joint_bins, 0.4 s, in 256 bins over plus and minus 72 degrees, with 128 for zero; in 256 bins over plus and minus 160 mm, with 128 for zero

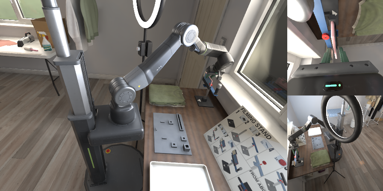R joints -14 58 44 34 64 -73, 759 237 253, 14 55 -82, -97 24 -1, 28. Torso joints 506. Base. Camera 32 -608 743, 19 79 -59, 98 -19 6

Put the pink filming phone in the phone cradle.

129 121 132 128 131 129 122 128 128 128 128
